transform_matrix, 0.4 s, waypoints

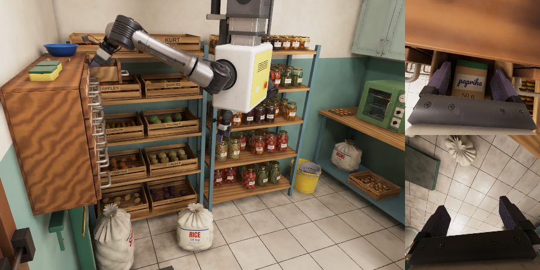R 238 -377 989, 7 2 -100, -9 -100 -2, 94. L 658 308 1518, 43 48 -76, 74 -67 0, 77. Base. Camera -426 1221 1755, 42 -81 -40, -88 -47 3
right matrix: 0.993 -0.093 0.067 0.238 -0.094 -0.995 0.017 -0.377 0.065 -0.023 -0.998 0.989; gripper: 0.094
left matrix: 0.512 0.743 0.432 0.658 0.565 -0.670 0.482 0.308 0.647 -0.003 -0.762 1.518; gripper: 0.077
base: 0.000 0.000 0.000

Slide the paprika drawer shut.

left matrix: 0.599 0.620 0.507 0.631 0.471 -0.785 0.403 0.276 0.647 -0.002 -0.762 1.589; gripper: 0.044
base: 0.000 -0.001 -0.001
